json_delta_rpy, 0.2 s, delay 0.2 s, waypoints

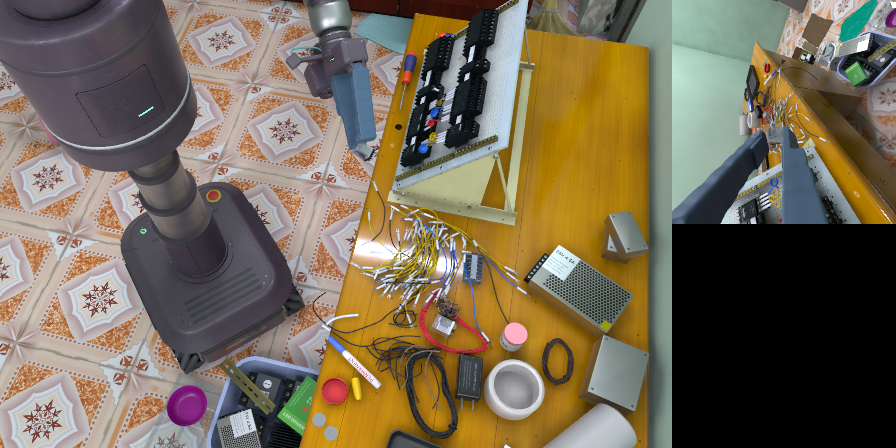R 326 363 138, 82 -25 -52, -56 -15 -81, 26. Camera 926 -5 1076, -43 22 -87, 51 86 -4

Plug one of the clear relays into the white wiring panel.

{"arm": {"position": {"x": -13.2, "y": 15.5, "z": -2.7}, "rotation": {"roll": -5.9, "pitch": 2.8, "yaw": 6.4}, "grip": 0.00}}
